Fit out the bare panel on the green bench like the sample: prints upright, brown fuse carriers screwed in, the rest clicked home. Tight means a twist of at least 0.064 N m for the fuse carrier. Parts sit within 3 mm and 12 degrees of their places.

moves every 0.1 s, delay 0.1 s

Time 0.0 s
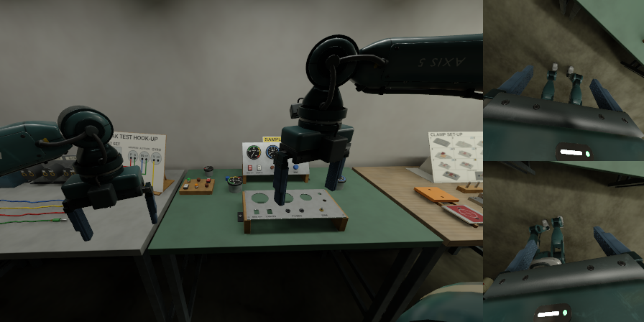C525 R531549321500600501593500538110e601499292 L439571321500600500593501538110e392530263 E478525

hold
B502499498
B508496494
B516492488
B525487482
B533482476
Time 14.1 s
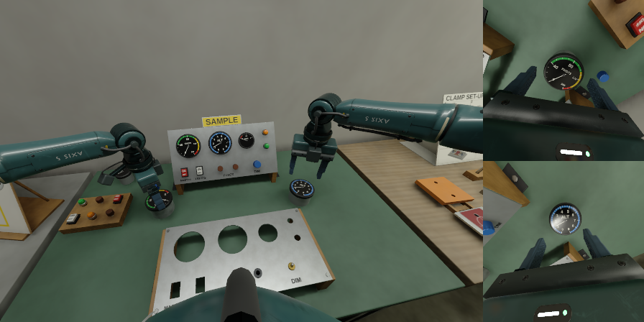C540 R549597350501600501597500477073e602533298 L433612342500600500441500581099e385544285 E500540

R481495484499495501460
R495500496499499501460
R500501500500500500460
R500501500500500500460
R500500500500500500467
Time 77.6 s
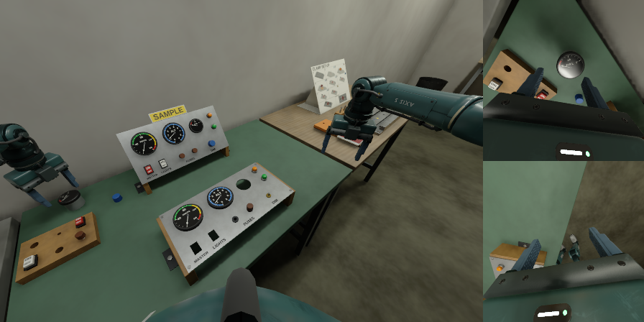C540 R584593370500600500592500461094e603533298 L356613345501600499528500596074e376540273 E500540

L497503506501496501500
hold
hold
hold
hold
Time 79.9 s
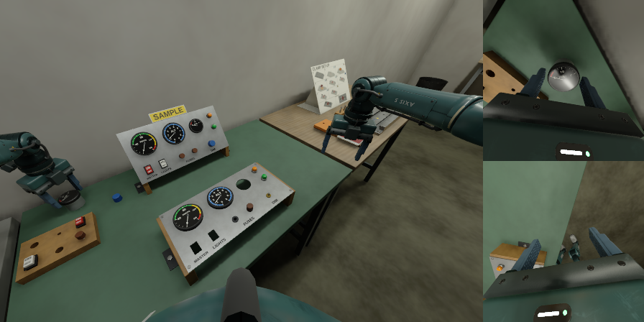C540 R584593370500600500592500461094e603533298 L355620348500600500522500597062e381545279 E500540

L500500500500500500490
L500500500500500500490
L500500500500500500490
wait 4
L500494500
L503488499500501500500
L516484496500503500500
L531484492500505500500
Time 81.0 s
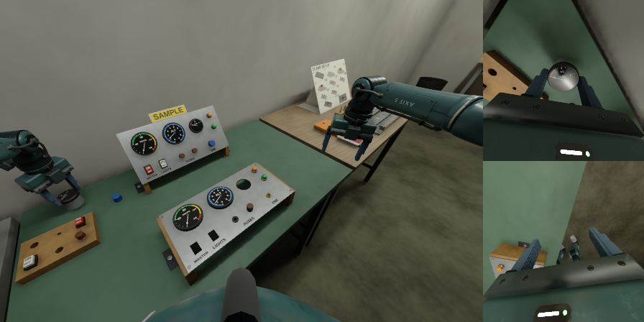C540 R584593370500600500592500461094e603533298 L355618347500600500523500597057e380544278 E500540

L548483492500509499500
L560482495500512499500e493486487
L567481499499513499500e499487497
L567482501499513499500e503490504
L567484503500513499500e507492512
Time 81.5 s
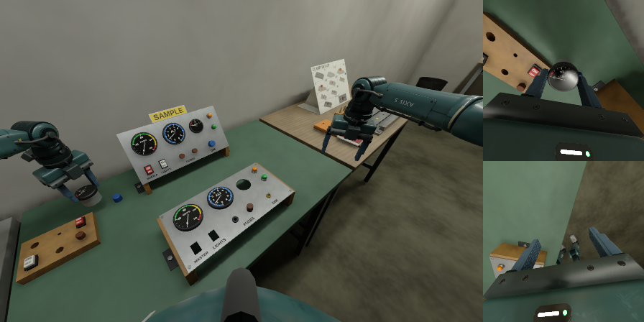C540 R584593370500600500592500461094e603533298 L380609345500600500538500592057e375537271 E500540

L567484504500513499500e510492516
L567485504500513500500e514491521
L567485505500513500500e518491525
L566486505500513499500e521490526
L567487506500513499500
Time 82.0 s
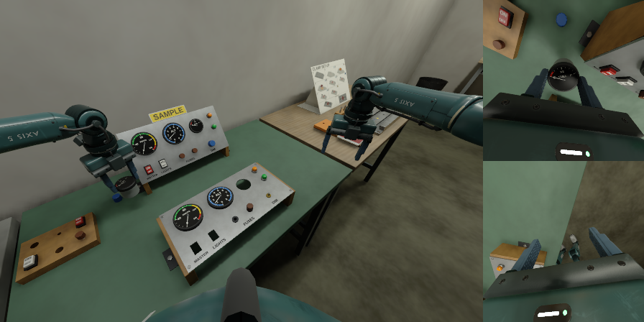C540 R584592370500600500592500461094e603533298 L414601346499600500559500581057e381532280 E500540

L567488506500513499500
L567489506500513500500
L567489506500513500500
L567490507500513499500
L567491507500513499500e546494528
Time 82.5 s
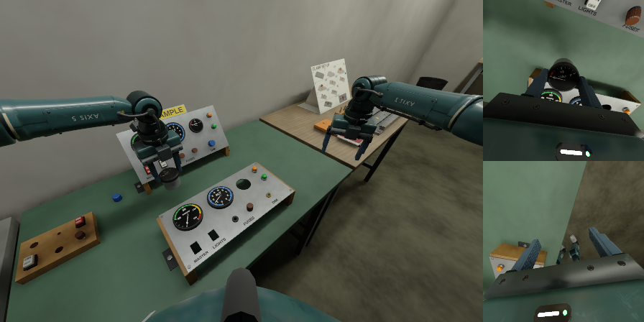C540 R584592370500600500592500461094e603533298 L449595349500600500576500565057e397529295 E500540

L567493508500513499500e549495525
L567495508500513500500
L567499508500513500500
L564504507501513500500
L558510507501512499500
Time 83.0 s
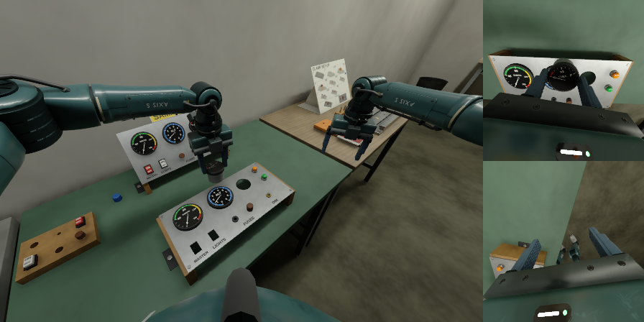C540 R584592370500600500592500461094e603533298 L484592353500600499589501545057e424528308 E500540

L541515505501510499500
L523517503500507500500
L508513502500504500500
hold
hold
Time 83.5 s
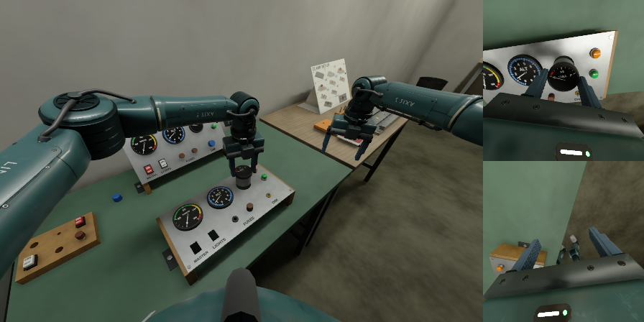C540 R584592370500600500592500461094e603533298 L503599355500600499595500531057e442534311 E500540

hold
hold
hold
L500503500
L500506500501500500500
L500508499
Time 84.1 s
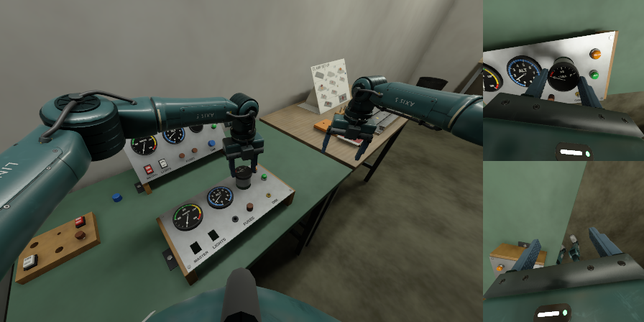C540 R584592370500600500592500461094e603533298 L503600355500600499595500531057e442534312 E500540

L500507500
L500507500
L500508500
L500512500
L500515500
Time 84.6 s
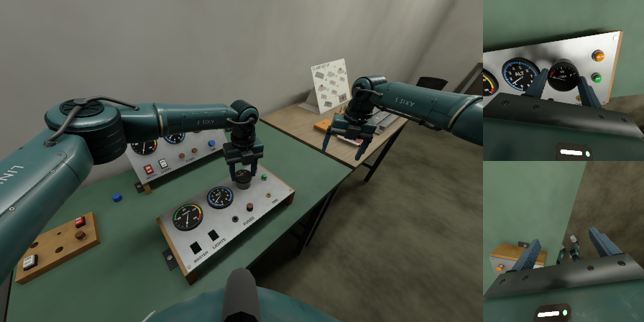C540 R584592370500600500592500461094e603533298 L503604355500600500595500531057e442536312 E500540

L500516500
L500515500
L500514499
L500512500
L500511500
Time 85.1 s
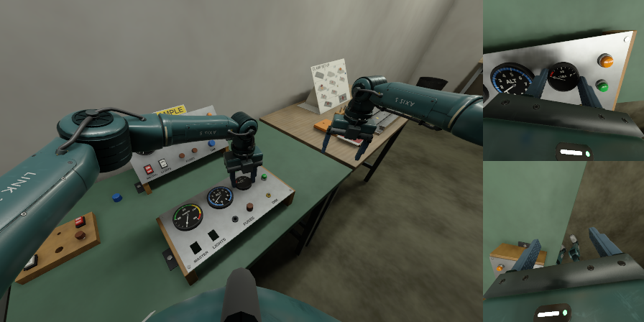C540 R584592370500600500592500461094e603533298 L503611355500600500595500531057e442540312 E500540

L500515500
hold
L499514499
L499506499
L499499499
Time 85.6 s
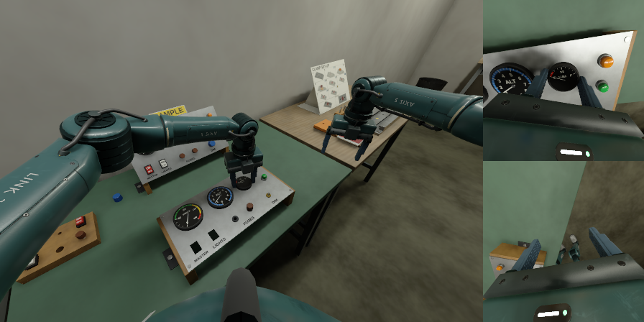C540 R584592370500600500592500461094e602533298 L503612355500600501595500531057e443541312 E500540

L499497500
hold
hold
hold
L500500500
hold
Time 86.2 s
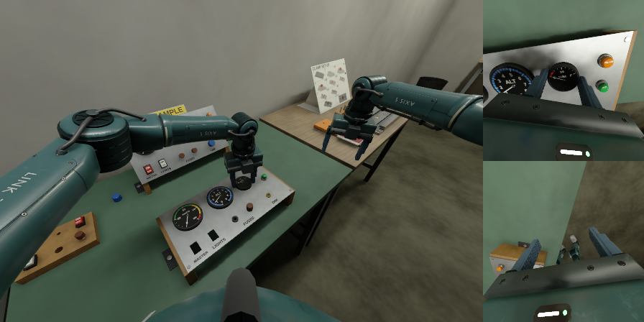C540 R584592370500600500592500461094e602533298 L503611355500600500595500531057e442540312 E500540

hold
hold
L499500500500500500511
hold
hold
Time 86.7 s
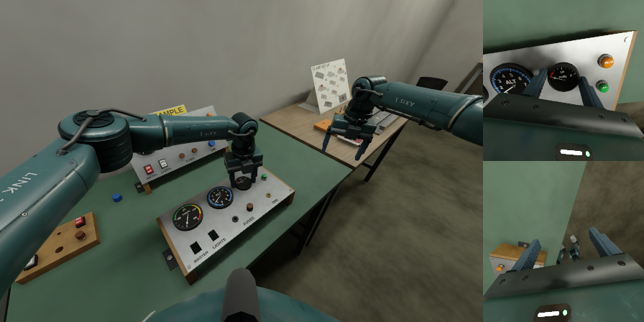C540 R584592370500600500592500461094e603533298 L503611355500600500595500531066e443540312 E500540

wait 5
L500500499
hold
hold
L500500500
hold
hold
L500493500
L499485500
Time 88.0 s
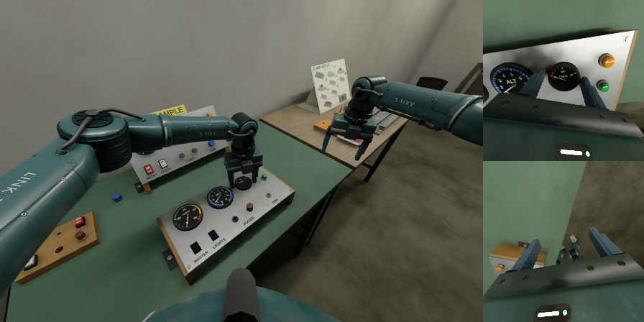C540 R584592370500600500592500461094e603533298 L503611355500600500595500531068e442540312 E500540

L488481498500499500500
L474482495500498500463
L457486491499497500500
L445490487499496500500
L438496485500495500500
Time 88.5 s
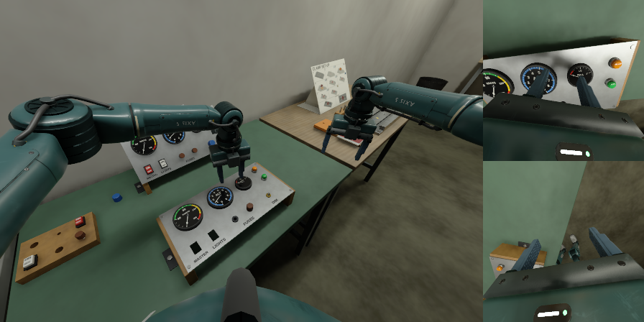C540 R584592370500600500592500461094e602533298 L490603352500600500594500534050e431535311 E500540

L437498485500495500500
L437500485499495500500
L438501486499495500500e450496472
L437503485500495500500e452497468
L438503485500495501500e457501467
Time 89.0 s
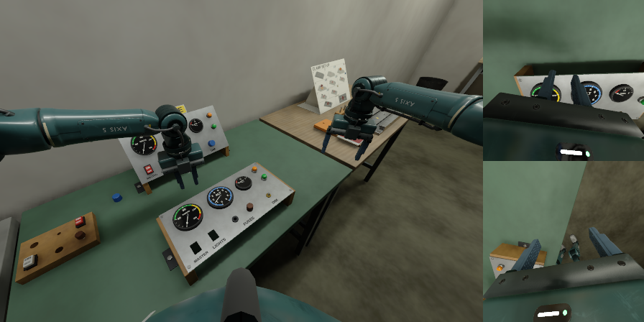C540 R584592370500600500592500461094e603533298 L457603345501600500591499542031e402532299 E500540

L437504486499495501500e460502464
L437505486499495500500
L438506486500495500500
L438506486500495501500
L437507486499495501500
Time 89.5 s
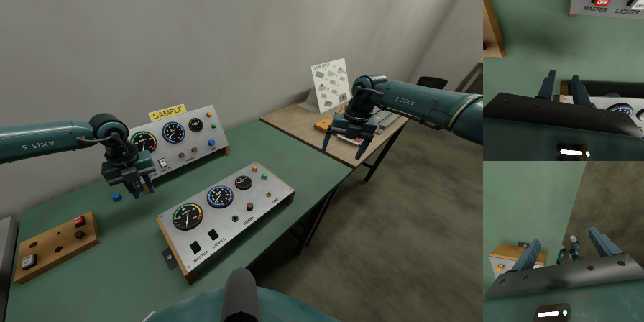C540 R584592370500600500592500461094e603533298 L425604337501600500587499550031e381533280 E500540

L438508486499495501500
L438510486500495500500e483504465
L438511485500495500500
L441513486500495501500
L445516487500495501500
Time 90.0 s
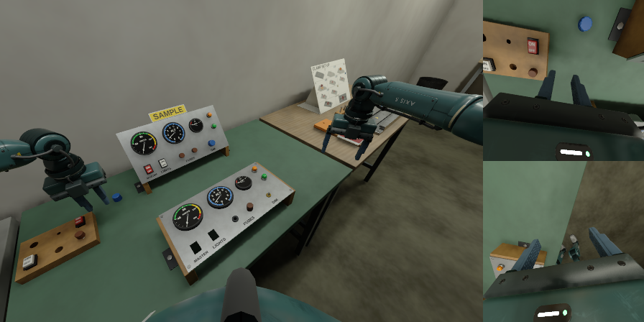C540 R584592370500600500592500461094e603533298 L393609330501600500582500558031e371537261 E500540

L459516491500496501500
L474515494500497500500
L488510498500498500500
L496504499
hold
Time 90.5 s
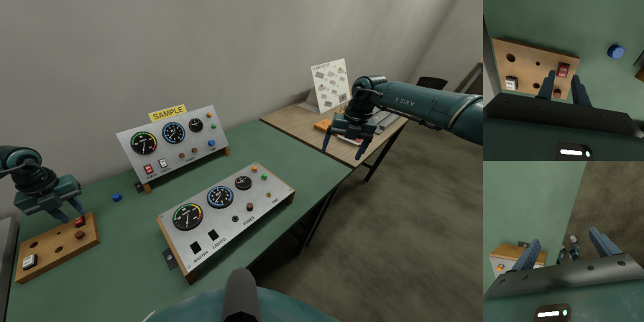C540 R584592370500600500592500461094e603533298 L377616326501600500578500562031e369540254 E500540

L500500500
hold
L500504500
L500510500500500501500
L499512499
L499511499
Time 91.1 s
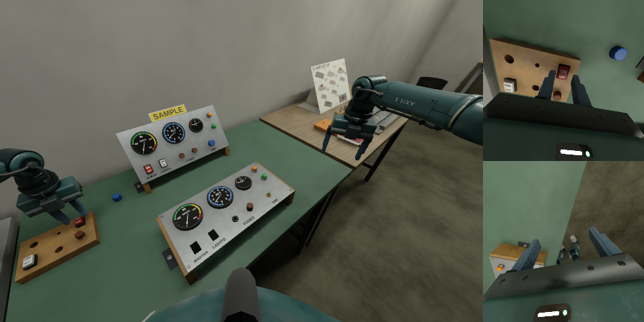C540 R584592370500600500592500461094e603533298 L377619326500600500578500562031e369540255 E500540

L500508500
L500505500
L500503500
L500501500
hold
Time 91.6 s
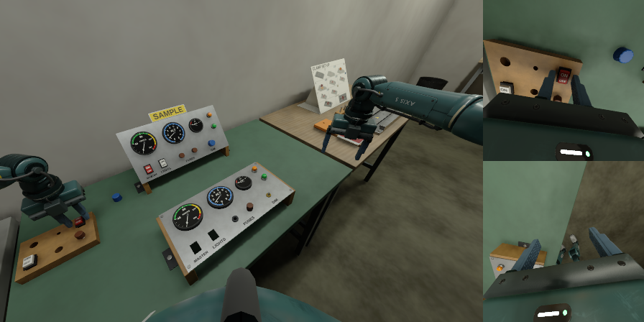C540 R584592370500600500592500461094e603533298 L376622326500600500578500562031e369541255 E500540

L500500500500500500468
L500500500
hold
hold
hold
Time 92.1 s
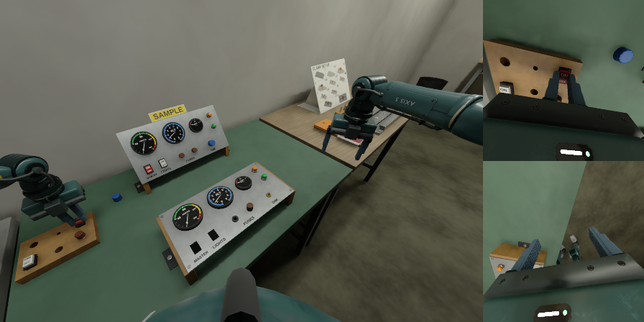C540 R584592370500600500592500461094e603533298 L377622326500600500578500562017e369541256 E500540

hold
L500494500
L500488500
L500481500
L503476500
L518471496
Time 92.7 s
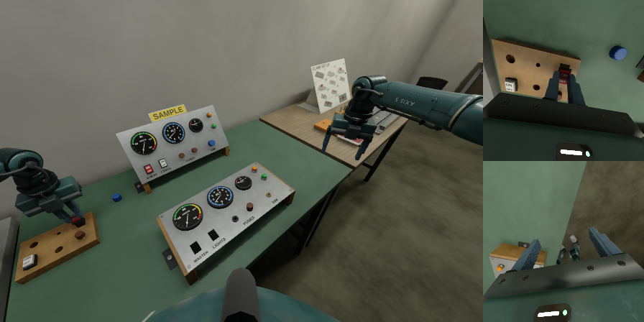C540 R584592370500600500592500461094e603533298 L377616326500600500578500562017e369540254 E500540

L536471491
L553474487
L562480485e502493503
L566485483
L568487483500499499500
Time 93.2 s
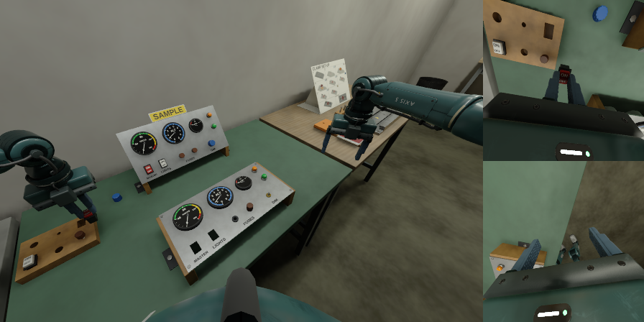C540 R584592370500600500592500461094e603533298 L400604320499600500578501562017e368538252 E500540

L567490482
L568491482
L568493482499500499500e516487538
L569495483
L568496483499500499500
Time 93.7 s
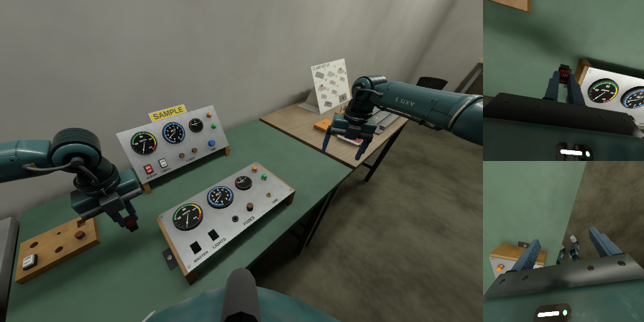C540 R584592370500600500592500461094e603533298 L434598311499600500578501563017e373533265 E500540

L568498483
L566502483
L561506484500499498500
L547511488e538500535
L529513492
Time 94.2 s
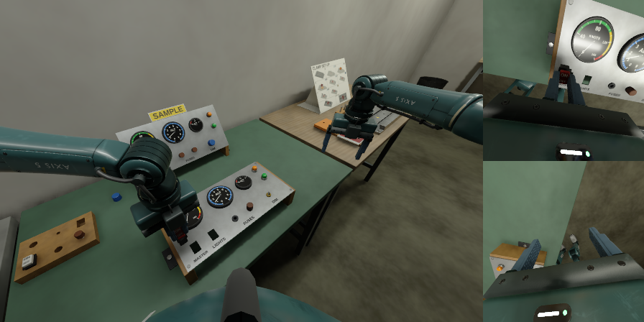C540 R584592370500600500592500461094e602533298 L467599302499600500577500563017e392529291 E500540

L513510497
L504504500
hold
hold
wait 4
L499503501
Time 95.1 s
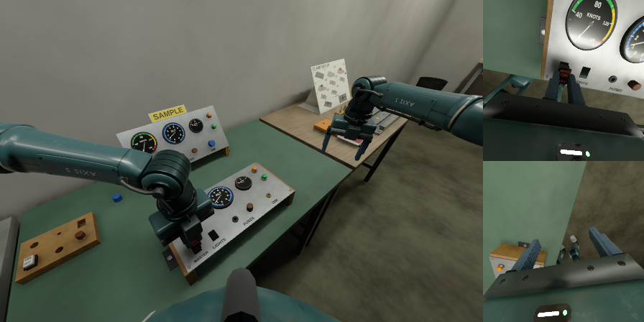C540 R584592370500600500592500461094e603533298 L473603301500600500577500564017e399531297 E500540

L498506501500501500500
L498508500
L499507500
L500508500
L500509500
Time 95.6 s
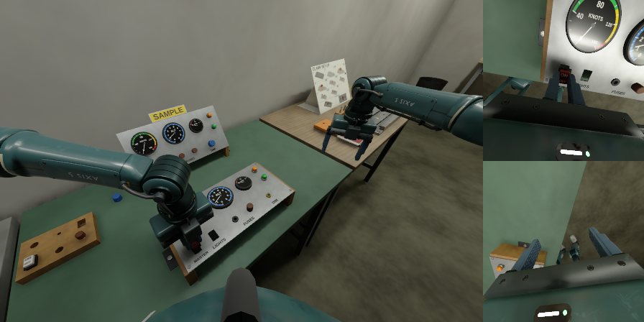C540 R584592370500600500592500461094e603533298 L472606302500600500578500563017e398533297 E500540

L500511500
L500510500
L500510500
L500511500
L499512500
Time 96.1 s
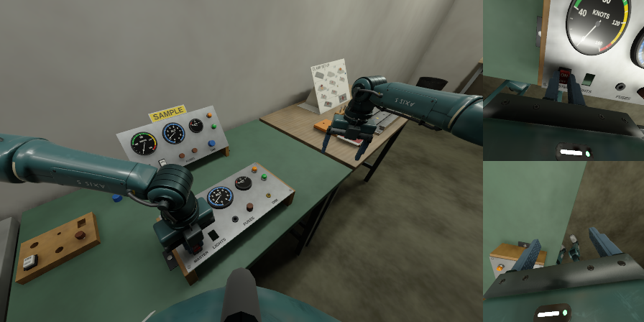C540 R584592370500600500592500461094e603533298 L472611302500600500578500563017e399535298 E500540

L499515500499500500500
L499516500
L499514500
L499507500
L499500500
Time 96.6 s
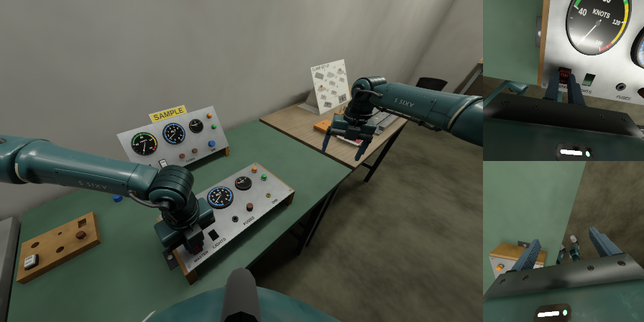C540 R584593370500600500592500461094e602533298 L472611302500600501578499563017e399536298 E500540

L499498500
hold
hold
hold
L500500500500500500500
hold
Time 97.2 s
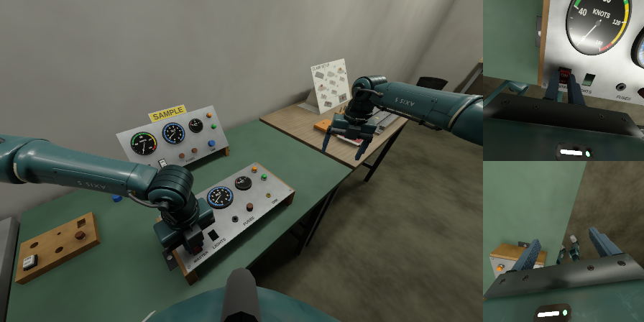C540 R584592370500600500592500461094e603533298 L472611301500600501578500563017e399536298 E500540

hold
hold
L500500500500500500514
hold
hold
hold
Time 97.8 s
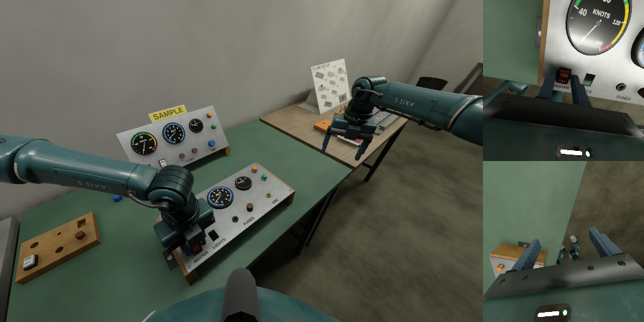C540 R584592370500600500592500461094e603533298 L472611302500600501578500563031e399536298 E500540

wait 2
L499493500
L497486500499498500500
L485482500499489500500
L471482499500477500500
L453487497500463501500
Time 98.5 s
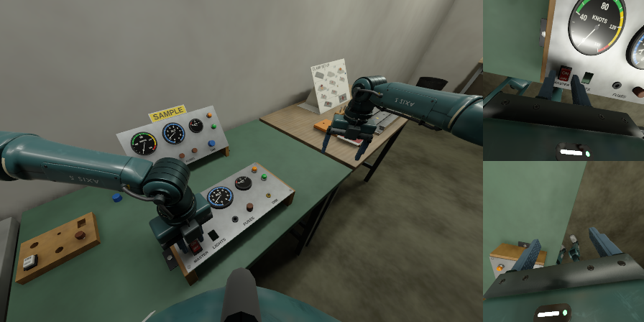C540 R584592370500600500592500461094e602533298 L470606301500600500574500567031e396534295 E500540

L440493495499452501500
L434498495499447500500
L434500496500446500500
L433503496500446501500
L433505496499446501500
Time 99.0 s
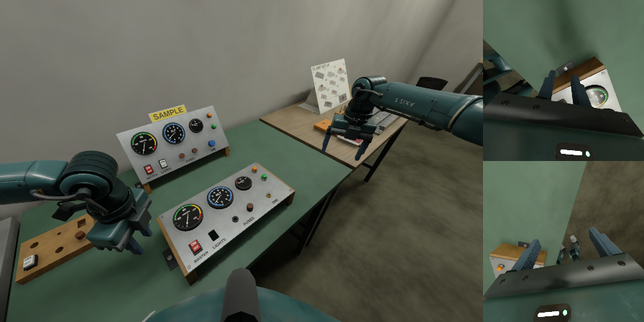C540 R584592370500600500592500461094e603533298 L440603300501600500500500600031e373536266 E500540

L433506497499446501500
L433507497499446501500
L433509497499446502500
L434510498500446502500e501510459
L433512499500446501500e503511467
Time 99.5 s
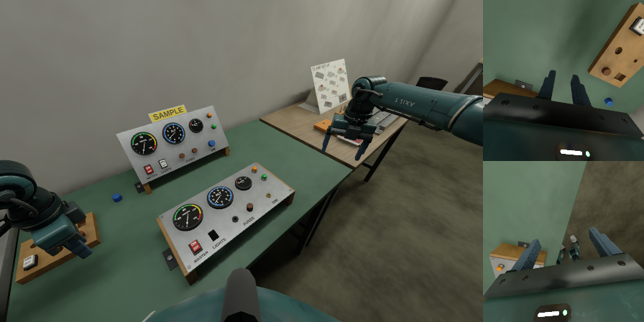C540 R584592370500600500592500461094e603533298 L406606298501600499417501556031e366542234 E500540

L434513499500446501500
L437515500500446501500
L442518501500447501500
L457516503500457501500
L472514503500469501500
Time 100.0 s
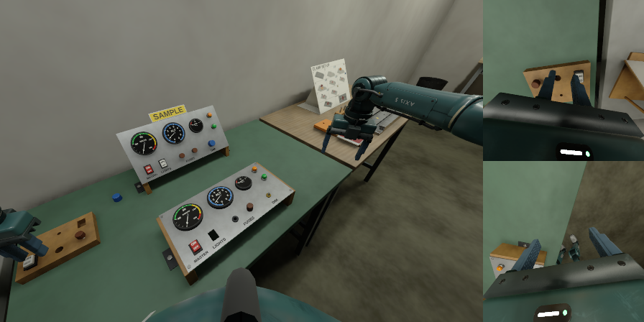C540 R584592370500600500592500461094e603533298 L373613297501600499407501463031e367544223 E500540

L486508503500483501500
hold
hold
hold
hold
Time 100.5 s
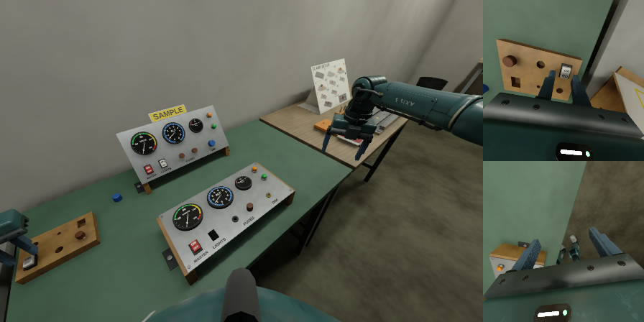C540 R584592370500600500592500461094e603533298 L365617298500600499422500437031e367544225 E500540

L499506499501501500500
L497512498
L497513498
L499511500
L500508500
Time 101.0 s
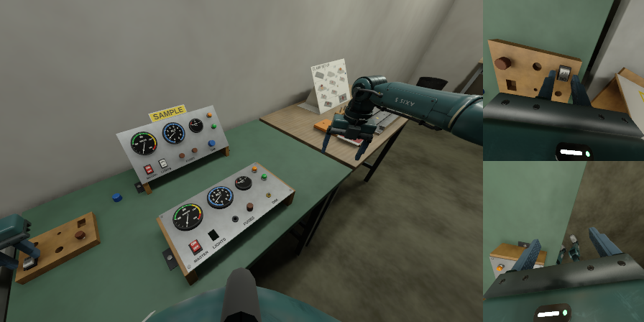C540 R584592370500600500592500461094e603533298 L364621298500600500422500438031e367543225 E500540

L500505500
hold
hold
L500500500500500501469
hold
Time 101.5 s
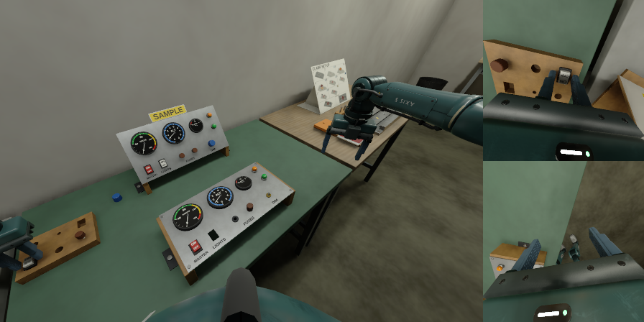C540 R584592370500600500592500461094e603533298 L364623298500600500422500438031e366543226 E500540

hold
hold
hold
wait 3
L500494500e501504496
L500488500
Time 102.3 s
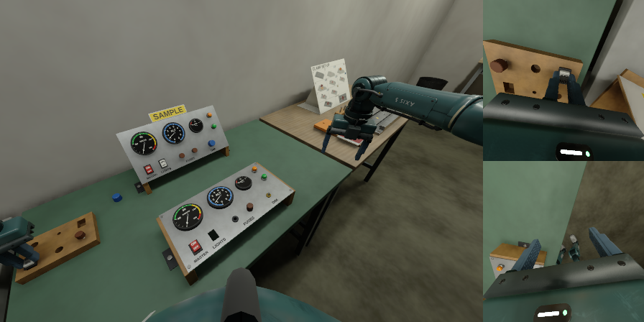C540 R584592370500600500592500461094e603533298 L364623298499600500422499438017e366543226 E500540

L500481500
L503477500
L520477499
L539480499
L554482500500500499500
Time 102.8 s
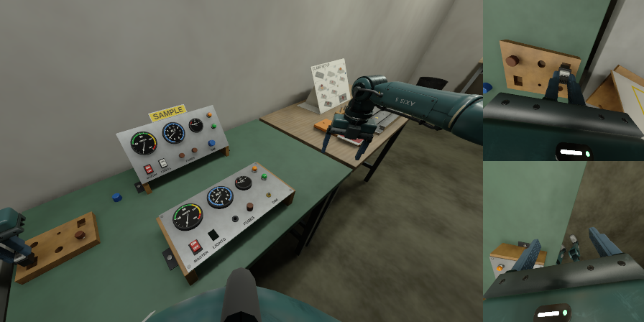C540 R584592370500600500592500461094e603533298 L367613298499600500422500438017e367544223 E500540

L561483503
L564483505
L565484506
L565485506
L564487506
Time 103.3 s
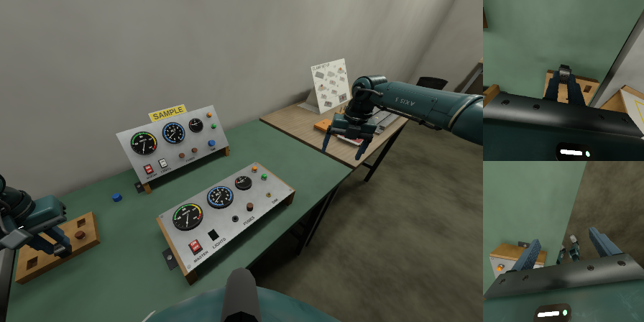C540 R584592370500600500592500461094e603533298 L398604299499600500421500438017e366542230 E500540

Re500500499 L565488507e505486553
L565488508e510483560
L565488509500499499500e516480563
L565491508e524482565
L565492509e532481565
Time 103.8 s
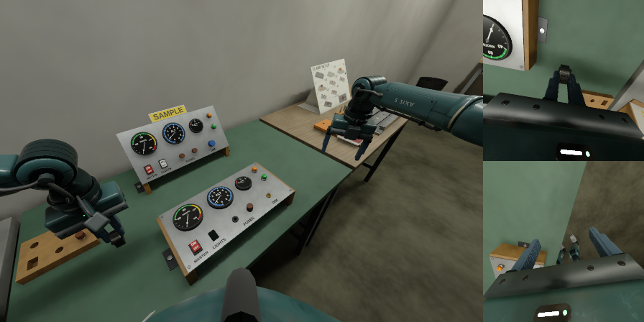C540 R584593370500600500592500461094e603533298 L431598303499600500422499438017e370535259 E500540

L565494509e540484563
L565496509e546487559
L565500509e552491554
L562507509e554497547
L556513509500500498500e550504537
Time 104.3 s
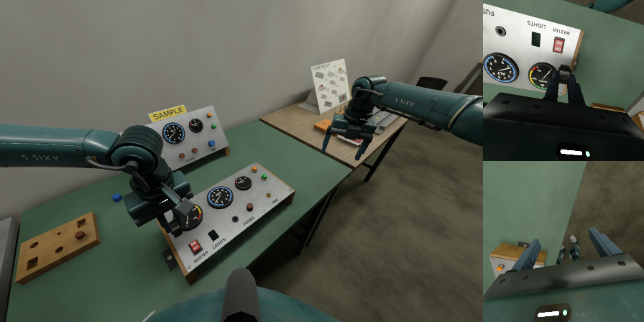C540 R584592370500600500592500461094e603533298 L465595307499600500422499438017e392527291 E500540

L538518506
L520519503
L506513502
L501505501
hold
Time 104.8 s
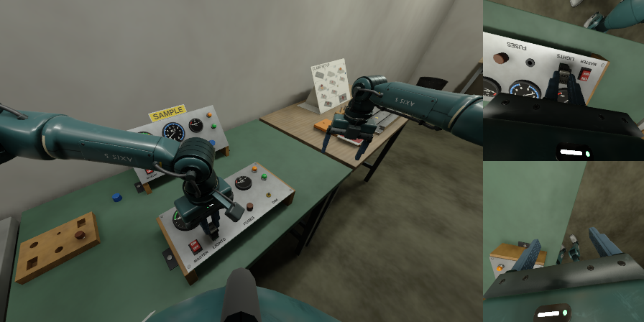C540 R584592370500600500592500461094e603533298 L482603309501600500422501437017e408531303 E500540

hold
L500503501500499501500
L500506502
L500507502
L499507501
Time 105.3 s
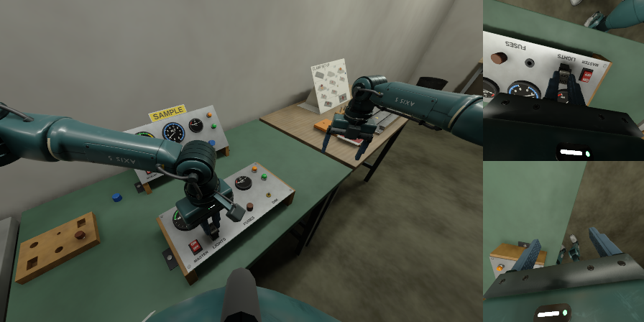C540 R584592370500600500592500461094e603533298 L482604310500600500423500437017e409531303 E500540

L499508500
L500509500
L500510500
L500511500
L500511500
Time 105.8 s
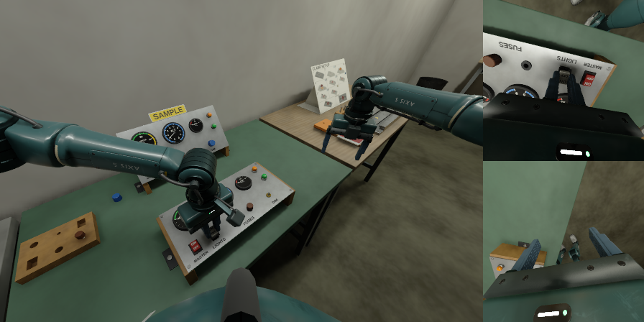C540 R584592370500600500592500461094e603533298 L482609310500600500423500437017e409534303 E500540

L500511500
L500511500
L499514500
L499515500
L499514500
